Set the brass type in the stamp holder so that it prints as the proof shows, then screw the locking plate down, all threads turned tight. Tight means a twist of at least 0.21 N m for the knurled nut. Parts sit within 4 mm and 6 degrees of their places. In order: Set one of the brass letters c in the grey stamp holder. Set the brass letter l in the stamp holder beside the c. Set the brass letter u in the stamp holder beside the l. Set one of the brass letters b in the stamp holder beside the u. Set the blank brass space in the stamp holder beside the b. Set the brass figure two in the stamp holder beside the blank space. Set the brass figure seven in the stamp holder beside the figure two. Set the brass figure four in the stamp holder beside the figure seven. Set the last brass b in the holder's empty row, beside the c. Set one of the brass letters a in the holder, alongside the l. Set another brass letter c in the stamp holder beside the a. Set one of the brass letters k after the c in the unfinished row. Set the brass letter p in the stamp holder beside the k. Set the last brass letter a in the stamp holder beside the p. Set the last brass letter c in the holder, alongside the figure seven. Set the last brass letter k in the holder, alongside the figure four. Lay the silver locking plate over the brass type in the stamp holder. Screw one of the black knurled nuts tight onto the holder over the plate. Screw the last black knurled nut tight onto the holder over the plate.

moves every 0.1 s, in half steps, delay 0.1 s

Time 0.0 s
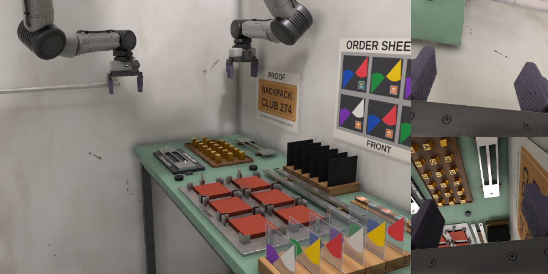C515 R534544644500600500591500540094e566495568 L426552606500600500408500460094e384502536

hold
B500503496
B500511484
B500522468
B500534453
B498543442
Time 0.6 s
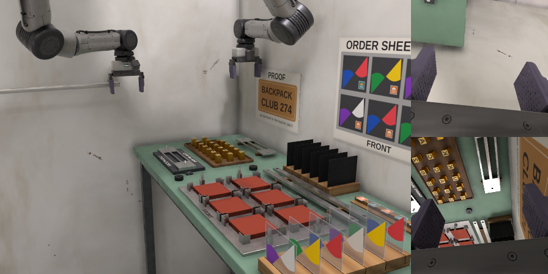C515 R536544639500600500593500536094e565495562 L427552606500600500407500464094e382502538

B496549434
B493551429
B491551428
B489549430
B487543437
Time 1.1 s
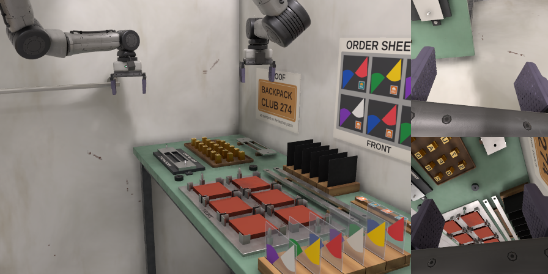C515 R544544606500600500599500513094e553495525 L430552601500600500401500487094e370502545

B487535448
B490526461
B494515476
hold
B500500496
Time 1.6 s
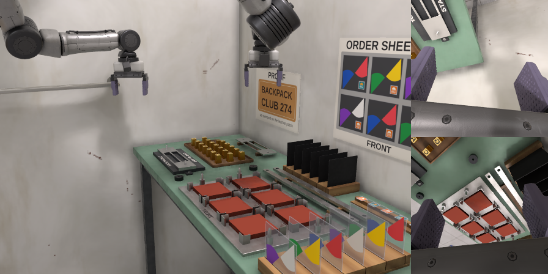C515 R546544578500600500600500495094e541495497 L433552593500600500400500505094e364502549

B500499492
B500500484
B500500478
B500500472
B500500466
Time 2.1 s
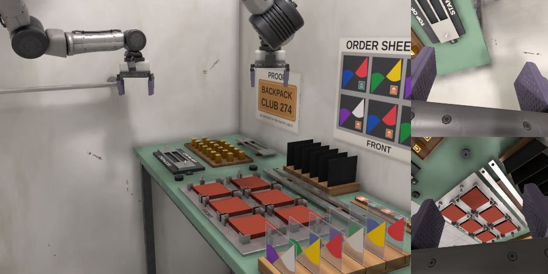C515 R550544573500600500600500491094e542495492 L438552593500600500400500509094e368502551

B500501460
B500501455
B499500451
B499499446
B500500440
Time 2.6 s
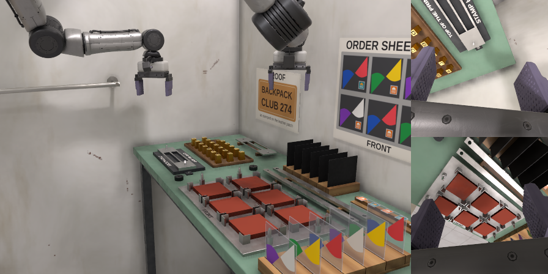C515 R564544549500600500597500474094e542495473 L456552588500600500403500526094e378502558

B501501436
B500500432
B500499428
B500500425
B500500422
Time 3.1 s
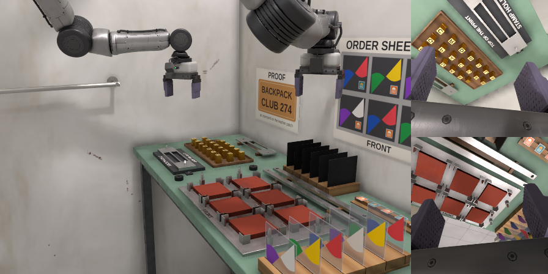C515 R575544516500600500589500454094e536495444 L479552577500600500412500547094e398502566

B500500420
B500500417
B500500415
B500500414
B500500413
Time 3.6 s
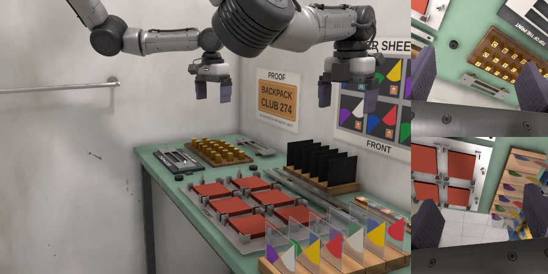C515 R578544463500600500568500427094e520495411 L507552553500600500432500573094e424502569

B500500413
B500500412
B500500412
B500500413
B500500414
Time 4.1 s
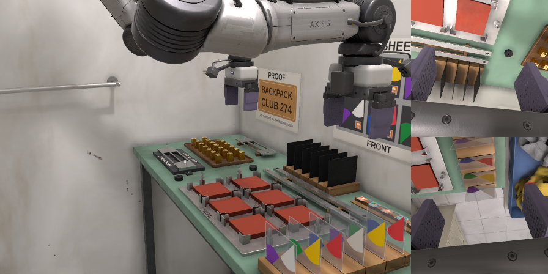C515 R564544414500600500542500409094e492495383 L525552522500600500459500591094e452502563

B500500416
B500500418
B500500421
B500500423
B500500427
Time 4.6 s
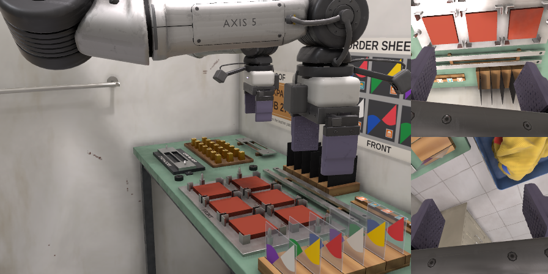C515 R540544377500600500515500401094e459495366 L532552491500600500485500599094e475502550

B500500430
B500500434
B500500438
B500500442
B500500448
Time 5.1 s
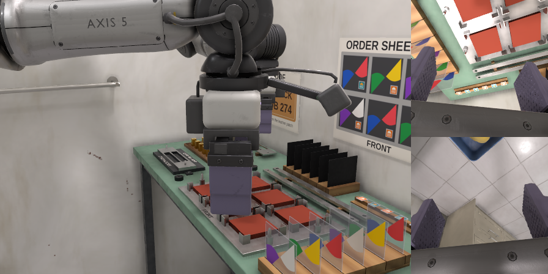C515 R507544349500600500488500401094e428495360 L530552461500600500513500599094e490502534

B500500453
B500500458
B500500463
B500500469
B500500475
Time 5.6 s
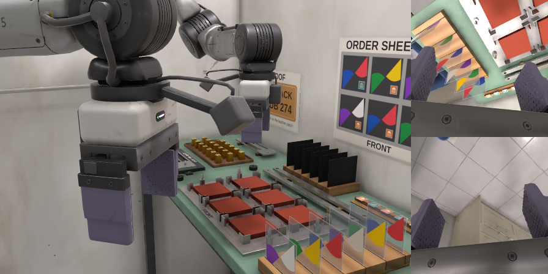C515 R484544337500600500472500404094e408495360 L526552443500600500528500596094e498502521

B500500481
B500500487
B500500493
hold
hold
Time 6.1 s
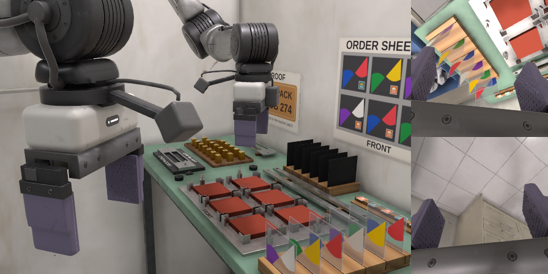C515 R476544333500600500467500406094e400495362 L523552438500600500533500594094e500502516

hold
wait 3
R500498500e498506498 L500498500e502508500
Re498512496 Le504514502
Re496518494 Le506520502
Re497520492 Le508522503
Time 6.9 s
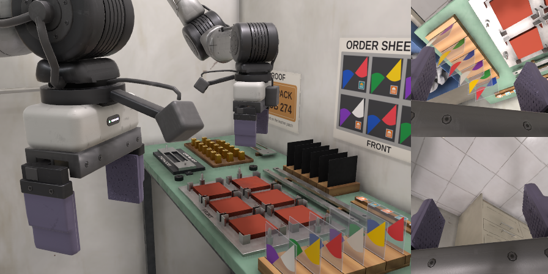C515 R477544333500600500467500406094e400496361 L523552438500600500533500594094e501503516

Re497524492 Le508526503
Re499526490 Le508530501
Re499530490 Le508534501
Re499532488 Le510534499
Re501532488 Le510534499
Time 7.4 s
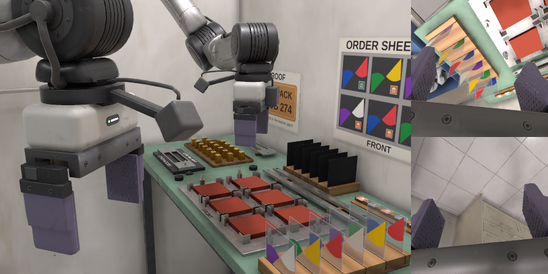C515 R477544333500600500467500406094e399503359 L523552438500600500533500594094e503511517

Re501530488 Le510534497
Re501530488 Le510534497
Re503532488 Le510534497
Re503532490 Le510534495
Re503528490 Le508530495
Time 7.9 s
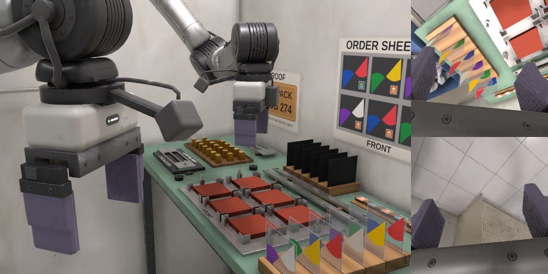C515 R477544333500600500467500406094e399511356 L523552438500600500533500594094e505520516

Re503524492 Le506526494
Re502520494 Le506520496
R500502500e502516494 L500502500e506516496
Re502512496 Le504512498
R500502500
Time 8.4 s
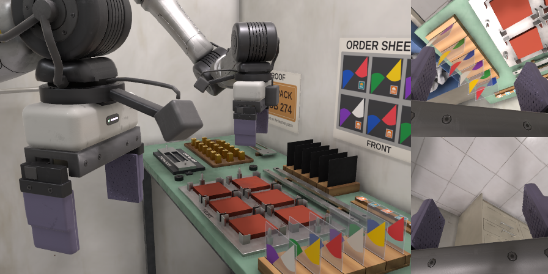C515 R477544333500600500467500406094e400517354 L523552438500600500533500594094e507526515

hold
hold
hold
L506484525500478502500e515498521
L512466551502456504500e529490544
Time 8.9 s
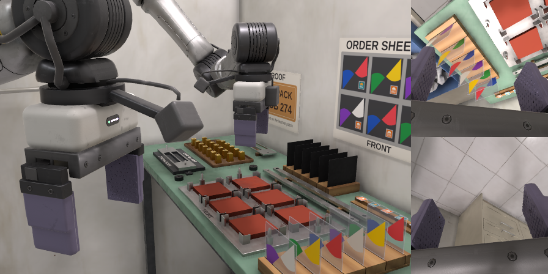C515 R477544333500600500467500406094e400518354 L523552438500600500532500595094e508527515

L519450574502446506500e541476567
L518442581500446506500e549464580
L520440588500446506500e550456590
L520440590500446506500e548450592
L520438590500446506500e543440595
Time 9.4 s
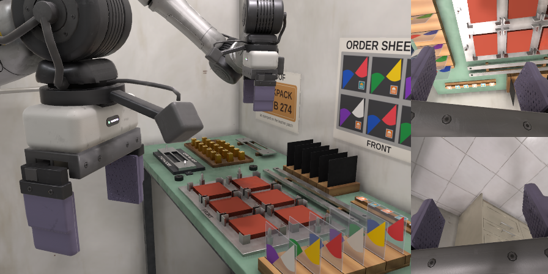C515 R477544333500600500467500406094e400519354 L528538458495600499484501599094e518520533

L520438590500446506500e539430601
L522438590498446506500e533422605
L522438590498446506500e527412606
L522436590498446506500e516406607
L522436588496446506500e501414604
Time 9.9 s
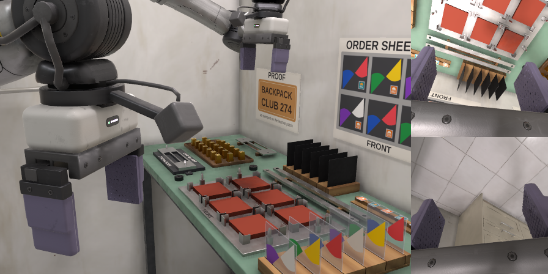C515 R477544333500600500467500406094e400519354 L533523479493600494443501582094e527502560

L522438588496446506500
L520438588496448506500
L522438588496448504500
L522440586496446502500
L522440586496446502500
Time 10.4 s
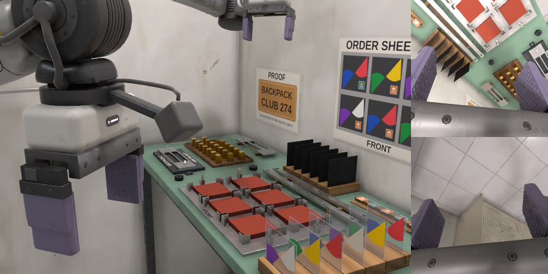C515 R477544333500600500467500406094e400519354 L539504505494599486408500540094e523485585

L522440586494448502500
L524438586494448502500
L522440584494446502500
L519450572496446500500
L514464555496452500500
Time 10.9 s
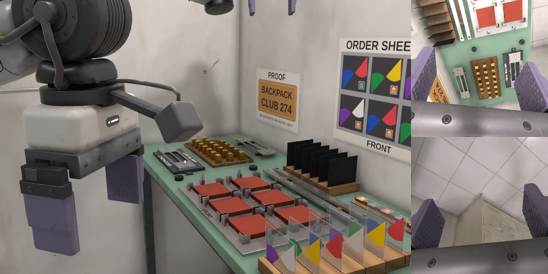C515 R477544333500600500467500406094e400519354 L545488528502598479400500491094e510471604

L508480529496470500500
L503494510
hold
hold
L489530509500532500460
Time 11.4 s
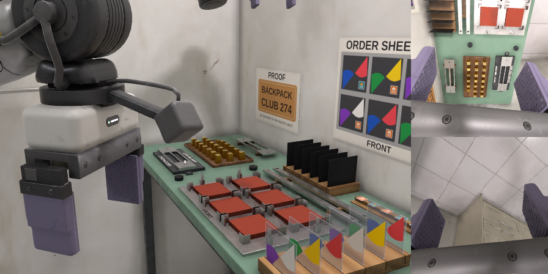C515 R477544333500600500467500406094e400519354 L546485533506597478404500473094e504466610

L478562523498566500460
L470584534498580500460
L467590538496580500500
L467596538496580500460
L467596540498580500460
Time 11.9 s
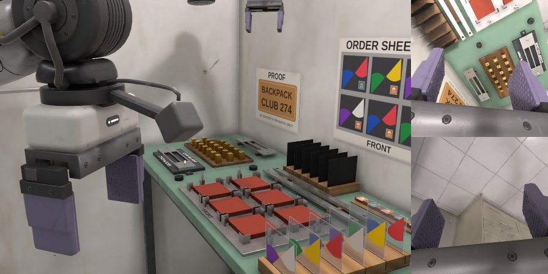C515 R477544333500600500467500406094e400519354 L541500539494597476403500525076e495464615

L467596542498580502465
L467596542498582502500
L467596542498582502500
L467596542498580502500
L467596544500580502500
